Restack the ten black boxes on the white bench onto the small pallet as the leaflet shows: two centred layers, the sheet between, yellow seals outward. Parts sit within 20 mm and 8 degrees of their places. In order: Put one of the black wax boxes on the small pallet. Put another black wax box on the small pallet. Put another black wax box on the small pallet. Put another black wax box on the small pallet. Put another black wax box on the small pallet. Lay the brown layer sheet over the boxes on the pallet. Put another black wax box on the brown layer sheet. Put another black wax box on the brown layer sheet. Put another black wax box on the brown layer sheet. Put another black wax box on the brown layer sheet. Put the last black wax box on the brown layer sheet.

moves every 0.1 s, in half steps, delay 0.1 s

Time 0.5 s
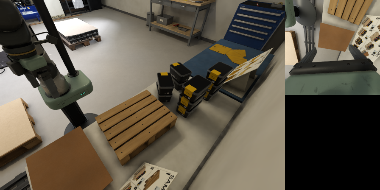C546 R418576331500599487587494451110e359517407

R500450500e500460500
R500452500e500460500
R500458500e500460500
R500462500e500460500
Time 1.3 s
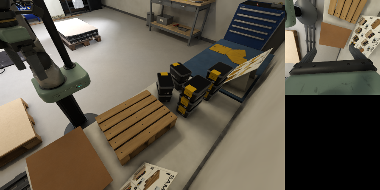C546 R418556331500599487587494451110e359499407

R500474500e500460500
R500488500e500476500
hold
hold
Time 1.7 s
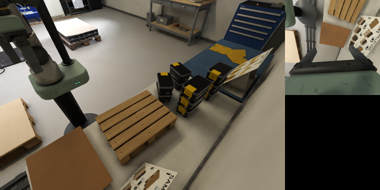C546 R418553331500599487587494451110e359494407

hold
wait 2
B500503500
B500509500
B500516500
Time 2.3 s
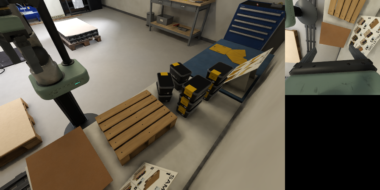C546 R419553332500599487587494451110e360494408

B500522500
B500528500
B499534500
B499540500
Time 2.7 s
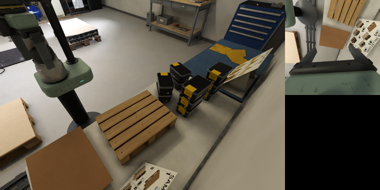C546 R426553339500599487587494451110e369494417

B500545500
B500550500
B500555500
B499558501
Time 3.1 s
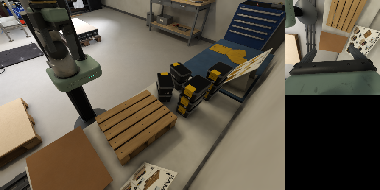C546 R442553353500599487587494451110e385494432

B499562501
B500565500
B499567500
B499569500
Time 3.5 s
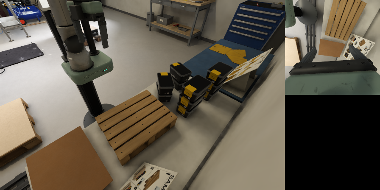C546 R463553373500599487587494451110e406494452

B500570500
B500570500
B499570500
B499570500
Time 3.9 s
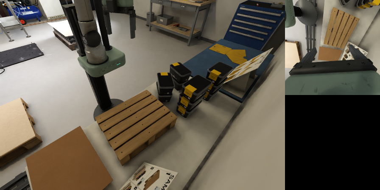C546 R485553395500599487587494451110e429494474

B500568501
B500566501
B499564500
B499561500
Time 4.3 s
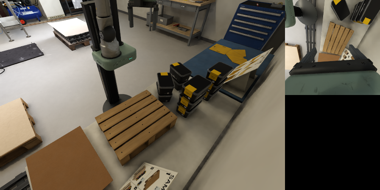C546 R508553415500599487587494451110e451494494

B500557500
B500553500
B500548500
B500543500
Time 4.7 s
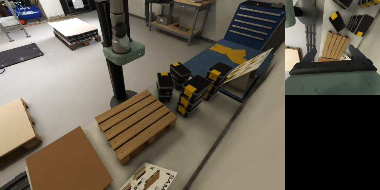C546 R528553435500599487587494451110e469494510

B499538500
B499532500
B500526500
B500519500
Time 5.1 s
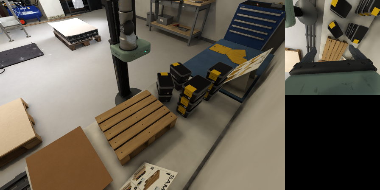C546 R537553444500599487587494451110e479494521

B500512500
B500506500
hold
hold
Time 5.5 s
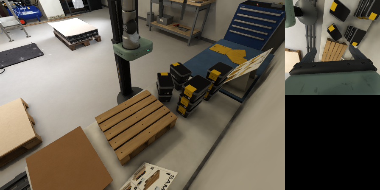C546 R541553447500599487587494451110e482494523

hold
hold
hold
R502502498502506500500
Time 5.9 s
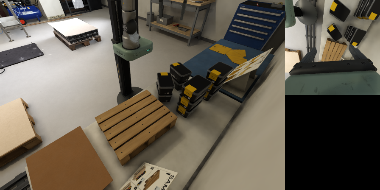C546 R541553447500599487587494451110e482494523

R505506494502512500500
R509512491504520498500
R513514489508528497500
R515516485508534497500
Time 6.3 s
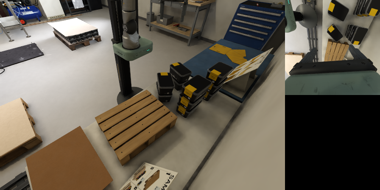C546 R543555445500600491579495438110e485495520

R517520485508536497500
R517518485509536495500
R517518485509534495500
R517518485507534495500
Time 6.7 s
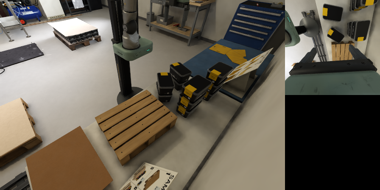C546 R547559442501600498559498419110e490496514

R517518485507536495500
R517518485507536493500
R518518484507534493500
R519516486505534492500
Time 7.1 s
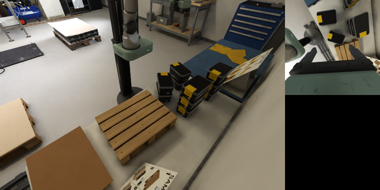C546 R551563439506600502534500406110e494497510

R520516484505536492500
R518518484505536492500
R518518484503536490500
R518518484503534490500
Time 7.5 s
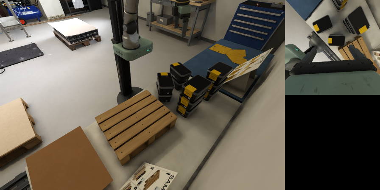C546 R555567435513599503507502400110e496498508

R518516484503534492500
R520518482503536492500
R520516484501536490500
R518516484501534490500
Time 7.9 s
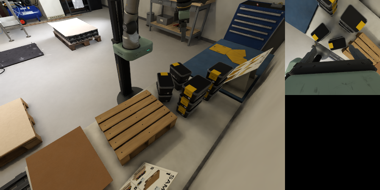C546 R559571431520598500479504402110e498499506

R518518482501534490500
R518518482499536490500
R518516482497536492500
R518516482497536492500
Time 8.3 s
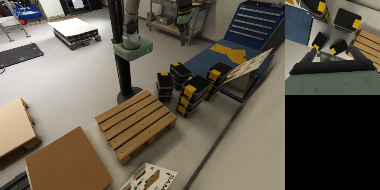C546 R563575427526596493454506412110e499499505

R518518480499534490500
R516516479497534490500
R516516481497536492500
R516516481497536492500
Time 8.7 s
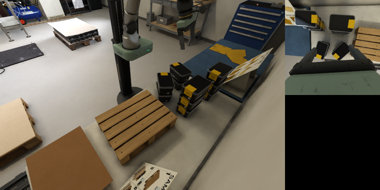C546 R567579423530594484432509427110e501500505

R516516479495534491500
R516516479495534493500
R516516481495536493500
R516516481493536493500
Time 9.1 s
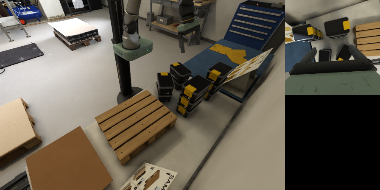C546 R570582418529592472415511448110e505501505

R514516481493536493500
R514516479493536493500
R514516479492534495500
R512516481492534495500
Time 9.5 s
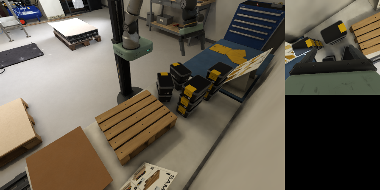C546 R573586414523589460405513473110e511503507

R512516481492536495500
R512516481490536497500
R514514481490536497500e559524519
R512516481492536497500e562530520
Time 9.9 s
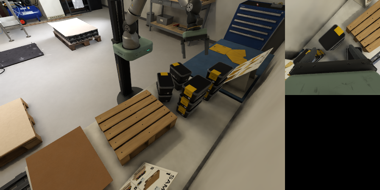C546 R577590409512585448401515503110e522507509

R512516481492536497500
R510516483490534499500
R512516483490534499500
R512516483490536499500
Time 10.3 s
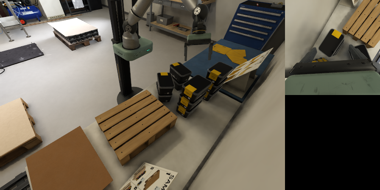C546 R579593405500581442405517525110e535515513

R510516483490536501500
R509518485492536501500
R510520483492536501500
R510522483492536501500
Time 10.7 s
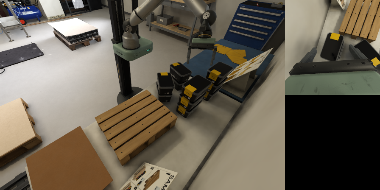C546 R581597401482577439415519550110e549528513

R509524485492534503500
R507530485492534503500
R507536487492534503500
R507538489494526503500
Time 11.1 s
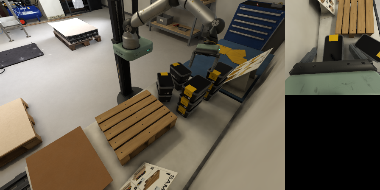C546 R583605398462572442433522571110e559543509

R505538492496516502500
R500526496498508502500
R502514500
R500508500500500500500
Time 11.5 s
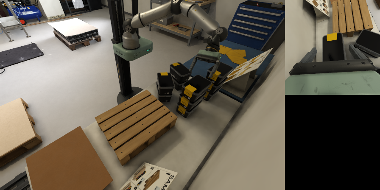C546 R584609397458571443437522574110e561550506

hold
hold
hold
R495516491500502500500
R487534483
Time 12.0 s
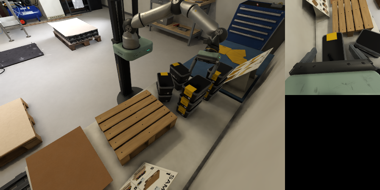C546 R583610397459571443437522574110e562551505

R490544479
R496546482
R503536484502500502500
R507524487506500505500
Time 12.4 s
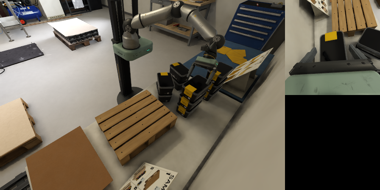C546 R582620393458571444438522575110e563557501

R507520491511500509500
R505524494517500514500
R505526494519500516500
R502526498519500514500
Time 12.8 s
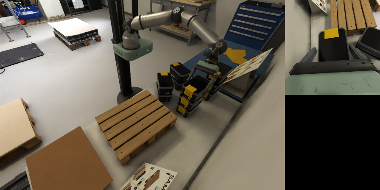C546 R583625391451573451436509577110e562565491

R500518500511500509500
R500506500504500502480
hold
hold
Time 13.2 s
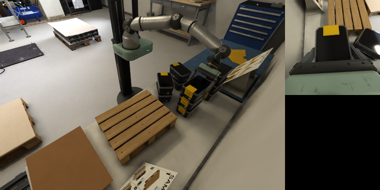C546 R583628391447573457436500577109e561568488

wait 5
R500498498
hold
hold
hold
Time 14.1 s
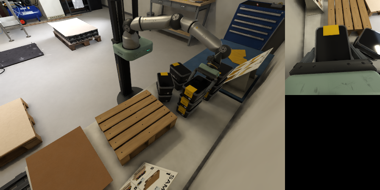C546 R583628391447573457436500577109e561568487

R498482498500498500500
R491468493500496500500
R466454479498486500500
R443452465498476500500
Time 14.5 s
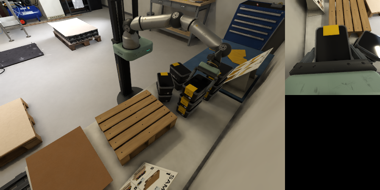C546 R580622388450573454432500573109e560562489

R424464455500470500500
R416482446500466502500
R413492444500464502500
R412494446500464500500
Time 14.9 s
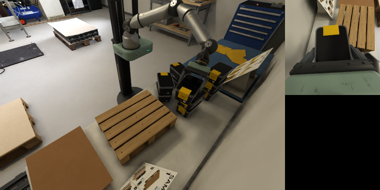C546 R562618376464573442415500553109e554547491

R410494446500464500500
R412496446500464500500
R410498446500464502500
R412502446500464500500
